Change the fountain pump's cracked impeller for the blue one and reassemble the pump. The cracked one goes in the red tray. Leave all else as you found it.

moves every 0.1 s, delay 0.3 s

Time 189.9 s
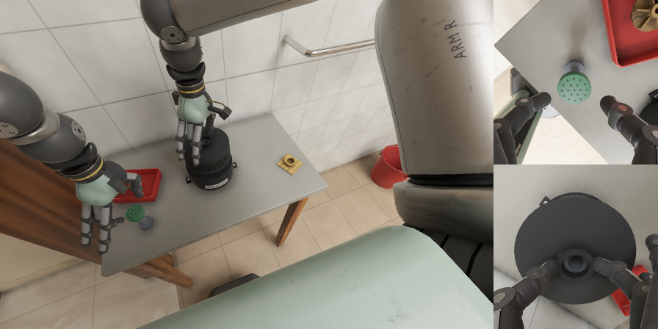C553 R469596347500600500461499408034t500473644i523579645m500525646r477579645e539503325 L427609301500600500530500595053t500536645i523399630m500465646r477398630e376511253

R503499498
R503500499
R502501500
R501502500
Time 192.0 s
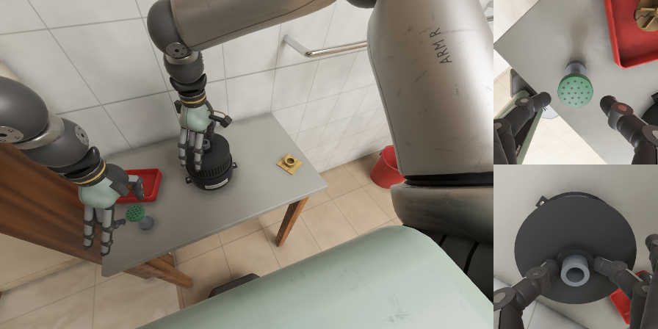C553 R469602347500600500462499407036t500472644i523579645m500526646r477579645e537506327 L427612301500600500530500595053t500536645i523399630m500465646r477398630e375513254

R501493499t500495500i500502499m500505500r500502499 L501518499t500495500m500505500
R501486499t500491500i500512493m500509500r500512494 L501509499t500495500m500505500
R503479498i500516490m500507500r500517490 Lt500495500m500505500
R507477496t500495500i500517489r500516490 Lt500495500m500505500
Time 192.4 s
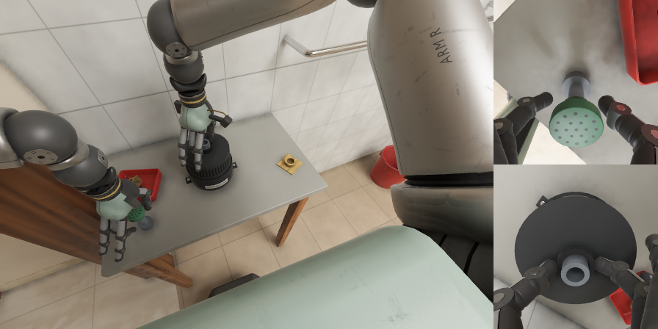C553 R469602347500600500463499407039t500471644i523579645m500527646r477579645e538505327 L427627300500600500530500595047t500533645i523399631m500468646r477399631e375520259

R519478491i500513491r500512491 Lt500495500m500505500
R531481485i500508493r500509493 L501499499t500495500m500505500
R541483480i500505496r500506495e539487493 Lt500495500m500504500
R546485478500501499500 Lt500495500m500505500
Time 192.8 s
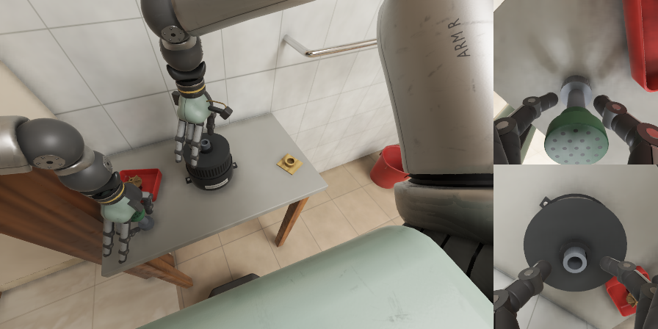C553 R470594347500600500462499407053t500464644i523593637m500535646r477593637e540502325 L427629300500600500530500595037t500528645i523399631m500474646r477399631e375522260

R548487476i500504496 Lt500495500m500504500
R548488475i500503497r500501499 Lt500495500m500504500
R549489475500500500500 Lt500495500m500504500
R548490476i500502498e548498484 Lt500495500m500504500
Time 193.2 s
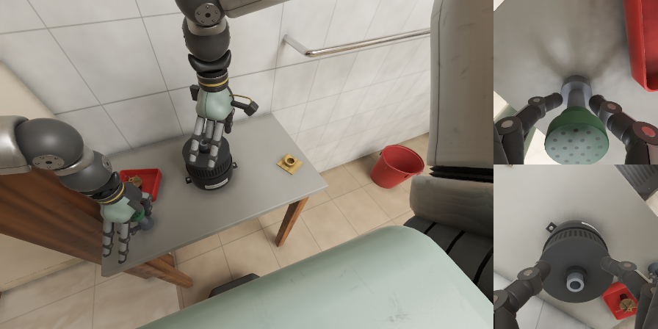C553 R486587339500600500462500407054t500463644i523600631m500535646r477601630e557496322 L427629300500600500530500595027t500523645i523399631m500479646r477399631e375522260

R546491477500500499500 Lt500495500m500504500
R542491478500501499500i500504497 Lt500495500m500505500
R531494484 Lt500497499m500505498
R519496490i500503497 Lt500491496i500501501m500515494r500501501
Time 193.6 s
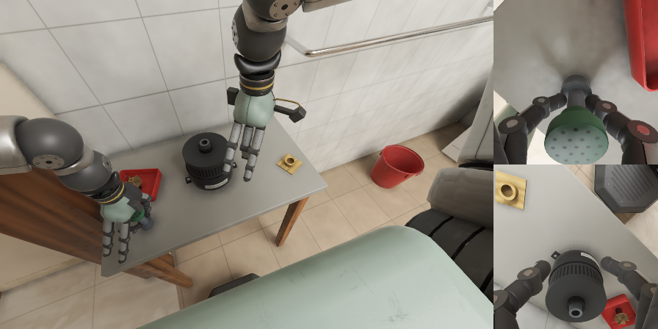C553 R506583328499600500462500407054t500463644i523600631m500535646r477602629e579495316 L426629300500600500530500595017t500518645i523399631m500483646r477399631e375522260

R508498495i500501499 Lt500485493i500504503m500524488r500504503
Lt500483492i500507506m500526487r500507506
Lt500483492i500507506m500526487r500507506
L500498499i500506505r500506505
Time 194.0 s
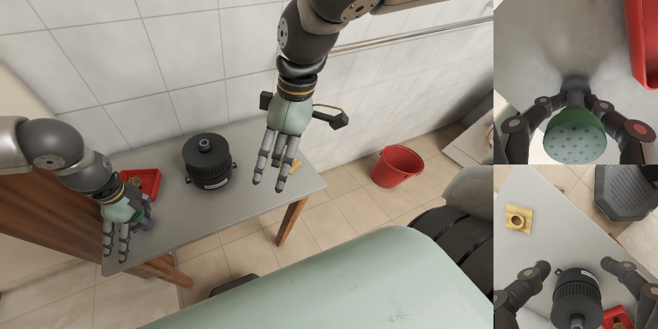C553 R520580321499600500462500408054t500463644i523603629m500535646r477602629e593497311 L426629301500600500530500595013t500516645i523400631m500485646r477399631e374522260

L501493499i500506504r500506504
L501488499
L500485499
L500485499i500504502r500504503
